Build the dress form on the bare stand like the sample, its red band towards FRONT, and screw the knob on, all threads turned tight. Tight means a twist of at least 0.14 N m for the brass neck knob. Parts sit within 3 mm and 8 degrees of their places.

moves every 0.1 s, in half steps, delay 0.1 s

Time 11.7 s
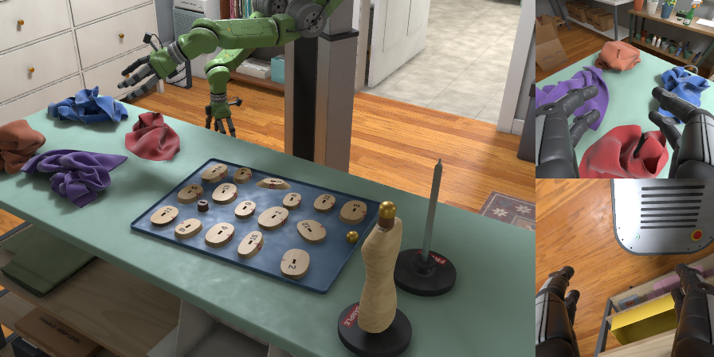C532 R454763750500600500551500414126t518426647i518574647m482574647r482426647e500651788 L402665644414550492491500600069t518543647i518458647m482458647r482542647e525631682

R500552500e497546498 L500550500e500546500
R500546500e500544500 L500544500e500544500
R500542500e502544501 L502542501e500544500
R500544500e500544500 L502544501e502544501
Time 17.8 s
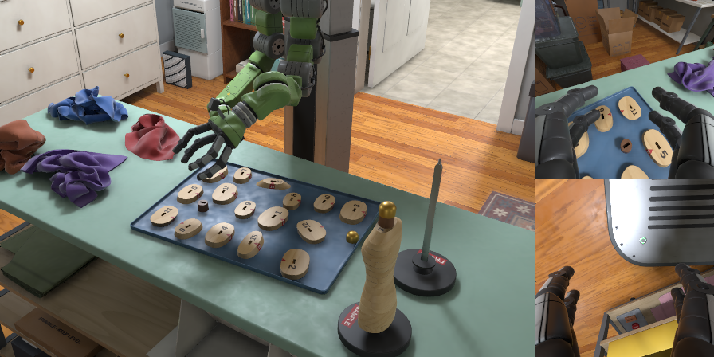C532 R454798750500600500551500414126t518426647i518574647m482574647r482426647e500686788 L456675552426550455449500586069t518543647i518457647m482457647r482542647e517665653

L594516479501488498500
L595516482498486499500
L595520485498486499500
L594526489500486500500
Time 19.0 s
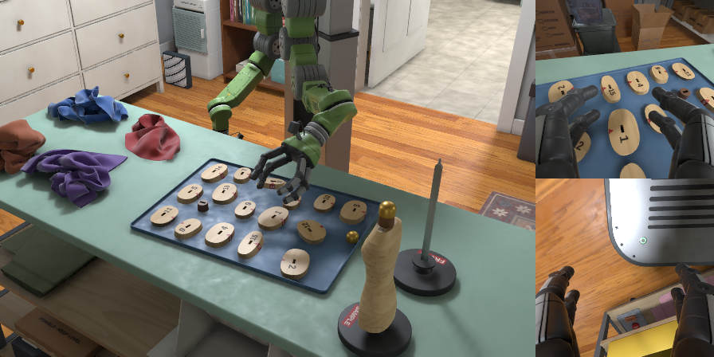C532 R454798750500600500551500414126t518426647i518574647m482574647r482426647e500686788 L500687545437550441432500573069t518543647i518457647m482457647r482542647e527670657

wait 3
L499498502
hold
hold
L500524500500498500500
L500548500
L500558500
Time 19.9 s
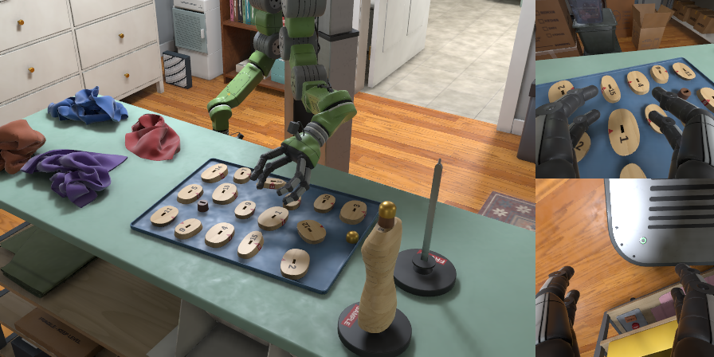C532 R454798750500600500551500414126t518426647i518574647m482574647r482426647e500686788 L500688545437550440431500572069t518543647i518457647m482457647r482542647e527670657

L500552500
L500542500
L500528503
L500518503
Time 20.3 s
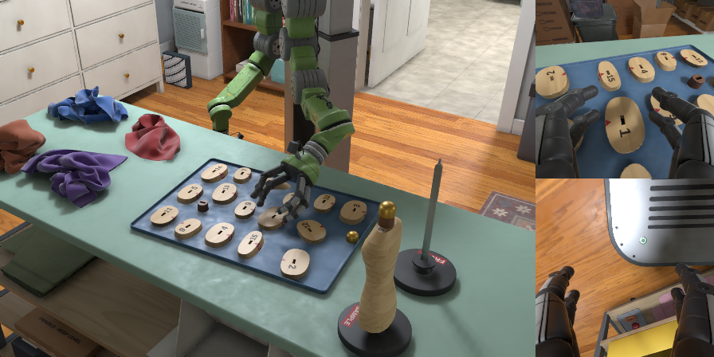C532 R454798750500600500551500414126t518426647i518574647m482574647r482426647e500686788 L500700545437550440431500572069t518543647i518457647m482457647r482542647e527674658

L499510502
L499504502
hold
hold
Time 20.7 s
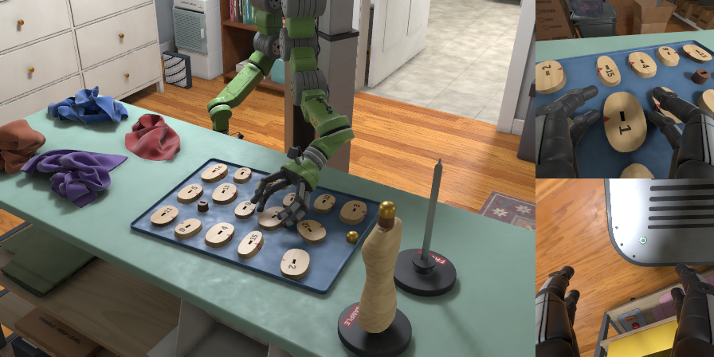C532 R454798750500600500551500414126t518426647i518574647m482574647r482426647e500686788 L500703545437550440431500572069t518543647i518457647m482457647r482542647e527675658

hold
Lm500508500r500492500
hold
Lm500511499r500489499
Lm500510499r500490499
Lm500510498r500490498
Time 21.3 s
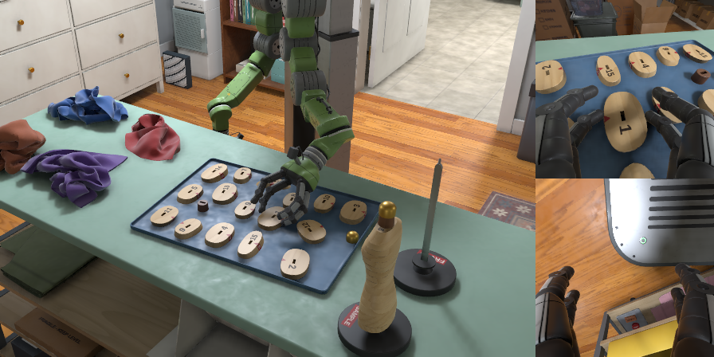C532 R454798750500600500551500414126t518426647i518574647m482574647r482426647e500686788 L500703545437550440431500572069t518543647i518457647m482464647r482536647e527675658

Lr500490498
hold
Lm500510499
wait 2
L502478501
L504454498500498500500
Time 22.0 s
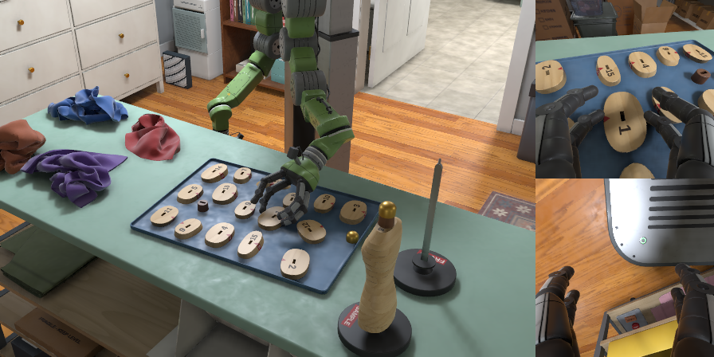C532 R454798750500600500551500414126t518426647i518574647m482574647r482426647e500686788 L500703545437550440431500572069t518543647i518457647m482464647r482535646e527675658

L517430491500488500500
L532414482500480500500
L542410475500474500500
L549412469500472500500
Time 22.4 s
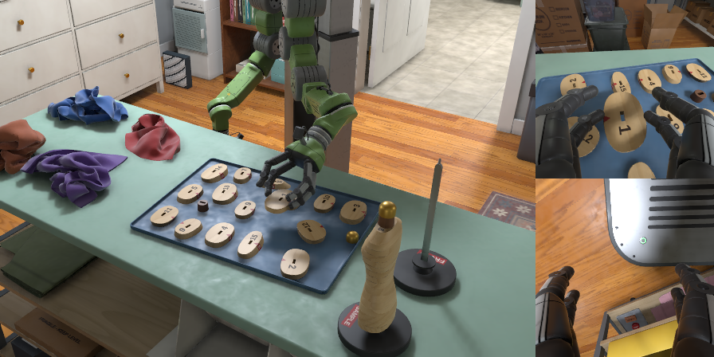C532 R454798750500600500551500414126t518426647i518574647m482574647r482426647e500686788 L505687541444550434424500564069t518543647i518457647m482464647r482535646e527671658

L553416467500470500500
L554416466500468500500
Re500498500 L554418466500466500500e506484469
L554420466500466500500e505484464
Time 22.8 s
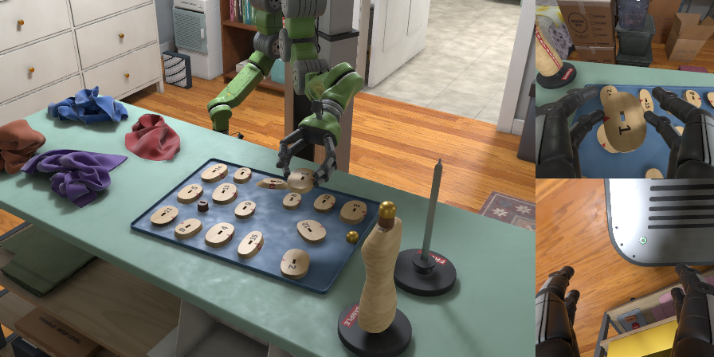C532 R454798750500600500551500414126t518426647i518574647m482574647r482426647e500686788 L517668533461550423411499545069t518543647i518457647m482464647r482535646e528664654

L555422464500464497500e505474464
L558424464500464497500
L559428462500464500500
L563430460500462500500
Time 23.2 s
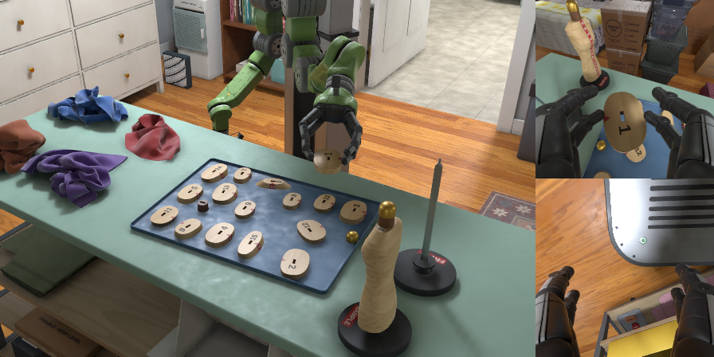C532 R454798750500600500551500414126t518426647i518574647m482574647r482426647e500686788 L531652525482550415402500520069t518543647i518457647m482464647r482535646e529659645

L562436462498460499500
L561442461498460499500
L561448461500462497500
L562452459500462497500
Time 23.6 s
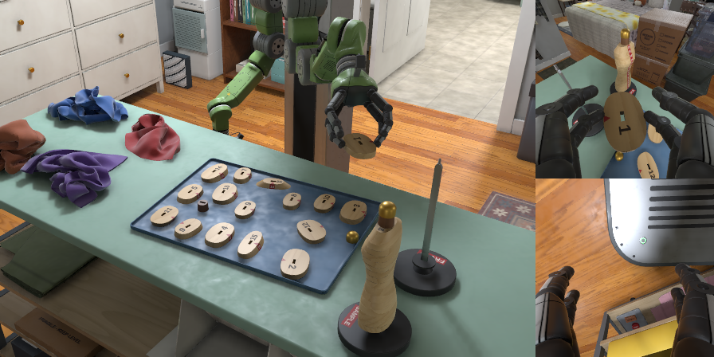C532 R454798750500600500551500414126t518426647i518574647m482574647r482426647e500686788 L545638516507550414400499491069t518543647i518457647m482464647r482535646e530649635

L562458459500460500500
L561466461500460500500
L562472459500462497500
L562478459500462497500
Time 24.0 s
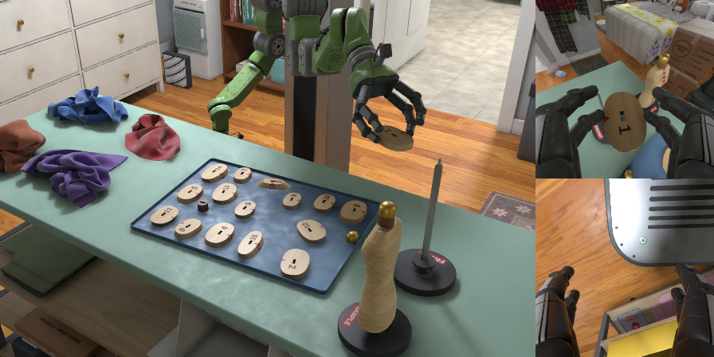C532 R454798750500600500551500414126t518426647i518574647m482574647r482426647e500686788 L560630506532551420407499463069t518543647i518457647m482464647r482535646e531638624

L562486459498462499500
L559494462498464499500
L549504469498470499500
L534514478498478499500
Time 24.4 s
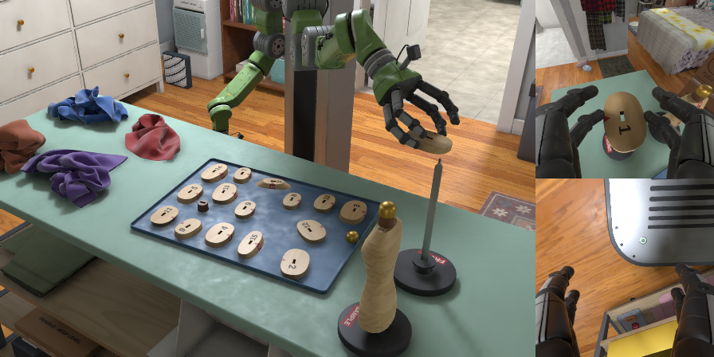C532 R454798750500600500551500414126t518426647i518574647m482574647r482426647e500686787 L574628497553550431421500439069t518543647i518457647m482464647r482535646e532627612

L520520487501486498500
L508518496501494498500
L502512501
hold
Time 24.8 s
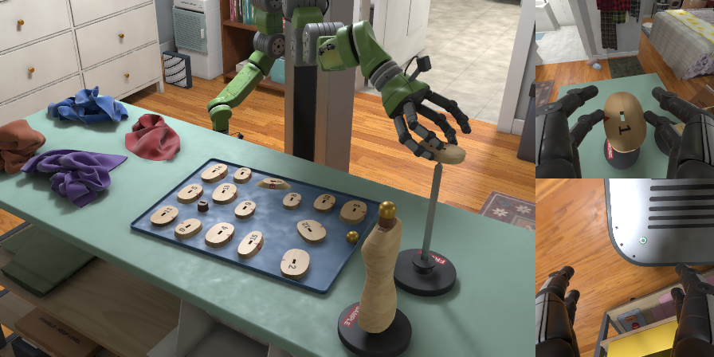C532 R454798750500600500551500414126t518426647i518574647m482574647r482426647e500686787 L578631495559550437427500432069t518543647i518457647m482464647r482535646e532623607

hold
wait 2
L500500503502498501500
L501502506502498504500e500498493
Re500500503 L501504506502498504500e503508492
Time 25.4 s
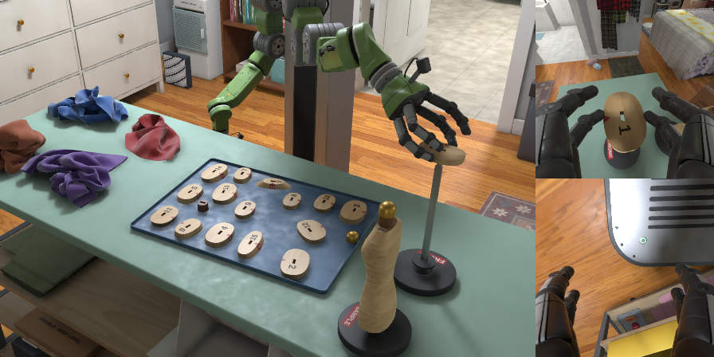C532 R454798750500600500551500414126t518426647i518574647m482574647r482426647e500686788 L579632495559551437427500432069t518543647i518457647m482464647r482535646e532624607

L500504503e501508496
L500502503e500504497
L500504503e500506500
L500502503e500504500
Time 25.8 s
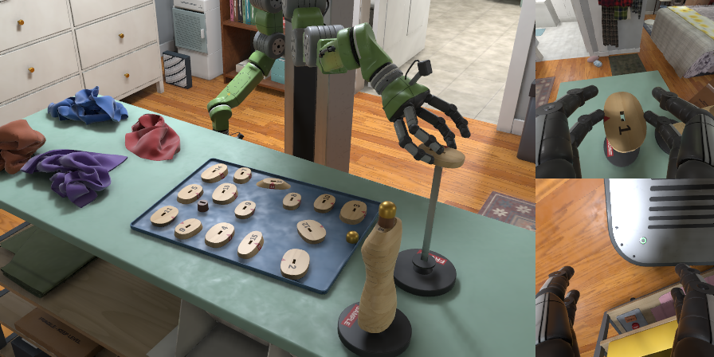C532 R454798750500600500551500414126t518426647i518574647m482574647r482426647e500686788 L579633495559552438428500431069t518543647i518457647m482464647r482535646e532625606

Le500502500
hold
L500498503
hold
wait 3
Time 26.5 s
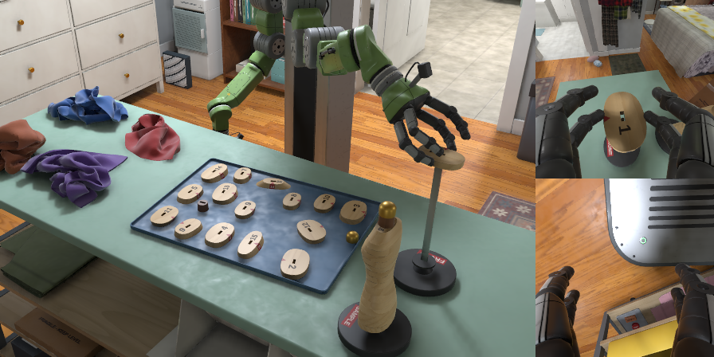C532 R454798750500600500551500414126t518426647i518574647m482574647r482426647e500686788 L579634495559552438428500431069t518543647i518457647m482464647r482535646e533626606

L499496504
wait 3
L500502503
L500508503500502500500
L500512503
L500514503
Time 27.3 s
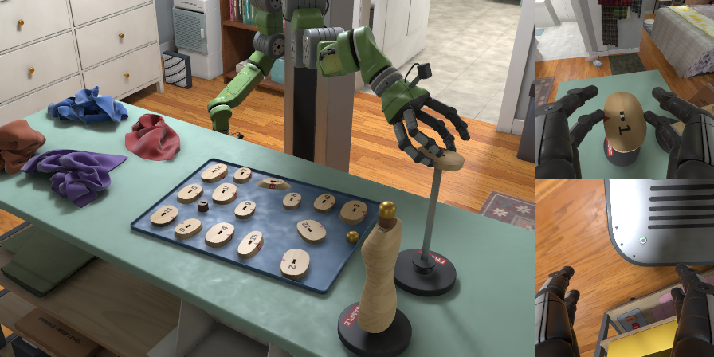C532 R454798750500600500551500414126t518426647i518574647m482574647r482426647e500686788 L579635495558552438427500431069t518543647i518457647m482464647r482535646e533627607

L499514504
L499516504
L500524503
L500534503
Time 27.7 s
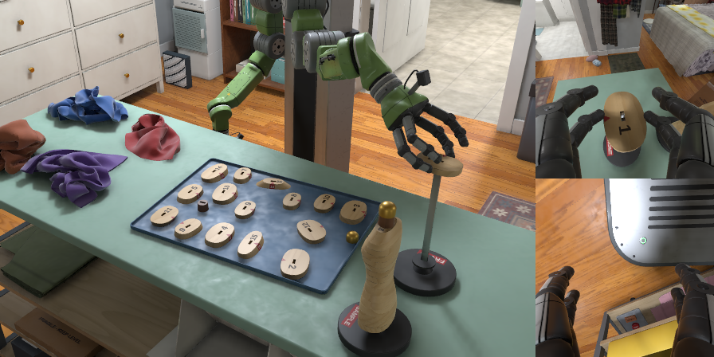C532 R454798750500600500551500414126t518426647i518574647m482574647r482426647e500686788 L579639495558552438427500432069t518543647i518457647m482464647r482535646e533629607

L500548503
L500566503
L500582503
L500594503
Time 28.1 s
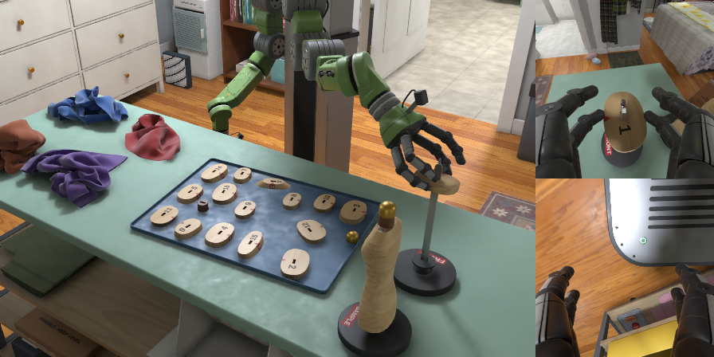C532 R454798750500600500551500414126t518426647i518574647m482574647r482426647e500686788 L579650495558553438427500432069t518543647i518457647m482464647r482535646e532636609

L500602503
L500602503
L500602503
L499598504
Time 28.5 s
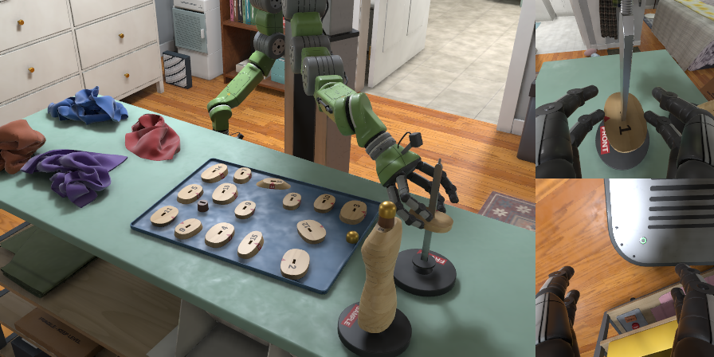C532 R454798750500600500551500414126t518426647i518574647m482574647r482426647e500686788 L579672495558553438427500432069t518543647i518457647m482464647r482535646e532647610

L499582504
L499560502
L500536503
L499518504
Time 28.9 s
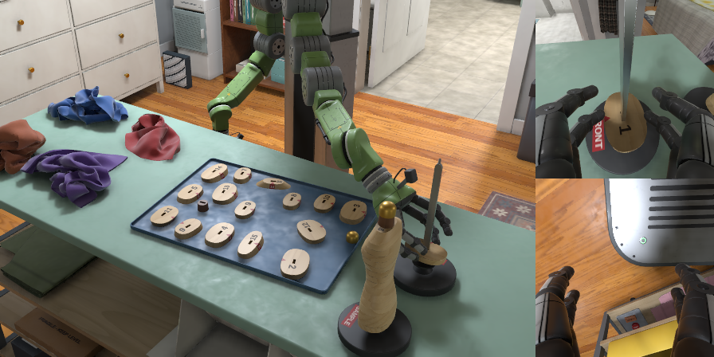C532 R454798750500600500551500414126t518426647i518574647m482574647r482426647e500686788 L579691495558552438427500432069t518543647i518457647m482465647r482535646e532653611

L500506503
L500504503
hold
hold
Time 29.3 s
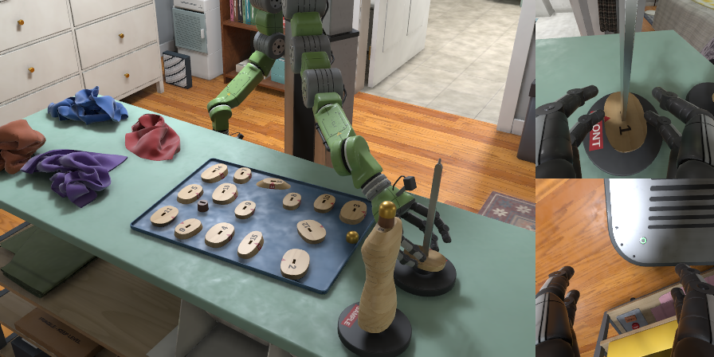C532 R454798750500600500551500414126t518426647i518574647m482574647r482426647e500686788 L579694495558552438427500432069t518543647i518457647m482465647r482535646e532654611

Lm500505499r500495499
Lm500500501r500499500
Lt500501500i500499500m500499500r500501500
Lt500502500i500498500m500498500r500501500
Lt500503500i500497500m500498500r500502500
Lt500503500i500497500m500497500r500502500
L499496502t500501500i500499500m500498500r500502500
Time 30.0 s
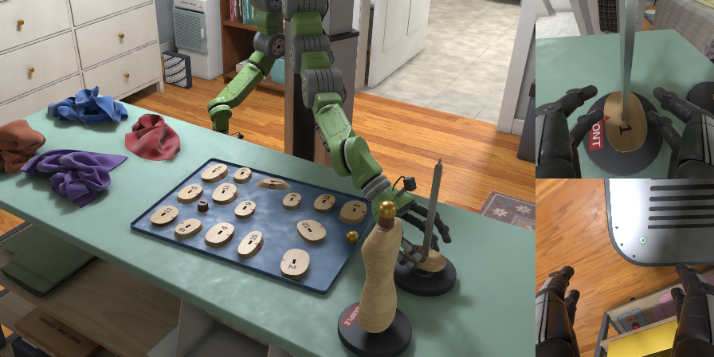C532 R454798750500600500551500414126t518426647i518574647m482574647r482426647e500686788 L579694495558552438427500432073t518545647i518456647m482462647r482538646e532654611

Lt500499500m500495500r500505500
Li500501500m500495500r500505501
hold
L499496504r500502500
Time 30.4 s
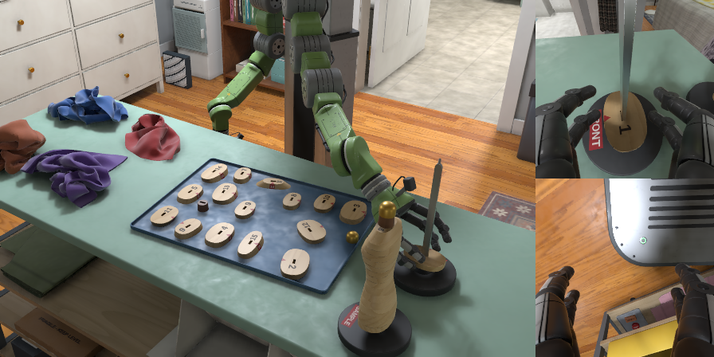C532 R454798750500600500551500414126t518426647i518574647m482574647r482426647e500686788 L579694495558552438427500432074t518545647i518455647m482457647r482543647e532654611

L498496506r500501500
L491494511
L483490519m500499500
L468480531
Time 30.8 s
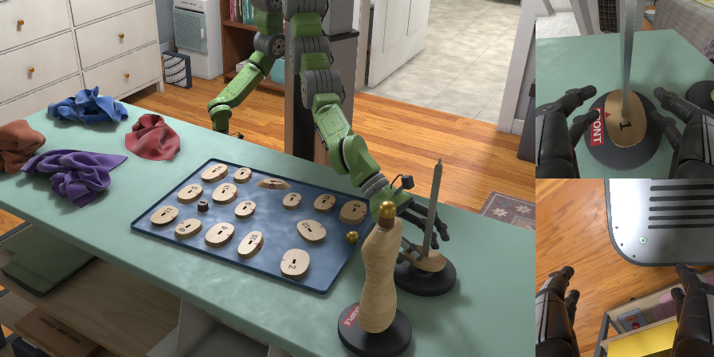C532 R454798750500600500551500414126t518426647i518574647m482574647r482426647e500686788 L577693497558552438427500432073t518545647i518455647m482456647r482544647e532655612

L450472545500504500500
L433472542500514500500
L420486522498526499500
L414496504498536499500
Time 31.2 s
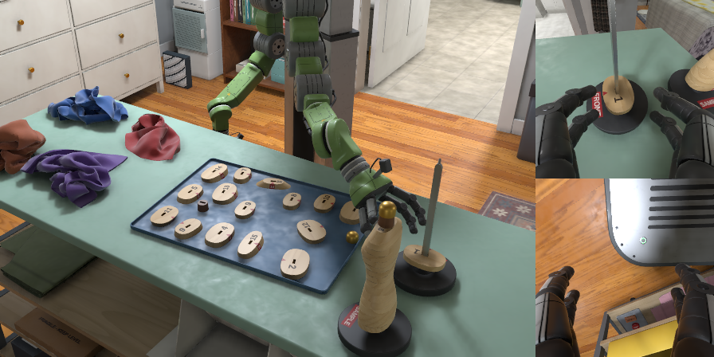C532 R454798750500600500551500414126t518426647i518574647m482574647r482426647e500686788 L565688505553552433422500438073t518545647i518455647m482456647r482544647e527662622

L413502498500540500500
L413502498498540499500
L410502499498542499500
L410502499497542500500
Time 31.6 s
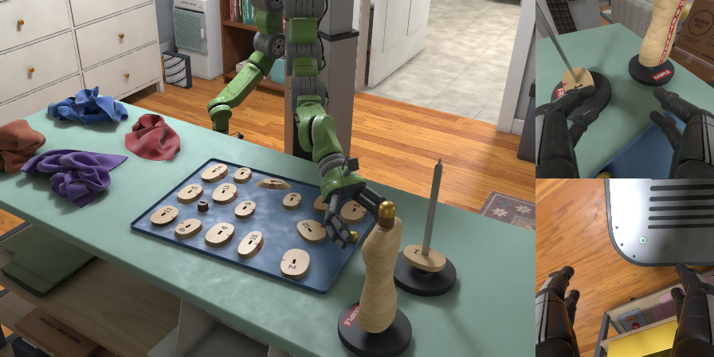C532 R454798750500600500551500414126t518426647i518574647m482574647r482426647e500686788 L545689504532551420407500463073t518544647i518455647m482456647r482544647e524667630

L411502497497542500500
L411502497499542502500
L411504497499542502500
L421506497497538500500
